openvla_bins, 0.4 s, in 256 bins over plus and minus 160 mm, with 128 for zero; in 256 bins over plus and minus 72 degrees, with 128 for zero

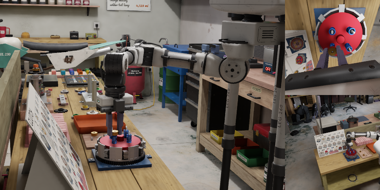R -91 119 1320, -2 98 21, 89 -7 44, 23. Base. Camera 511, 2 -98 -22

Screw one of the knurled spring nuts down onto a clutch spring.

128 128 128 127 211 146 0 128 128 128
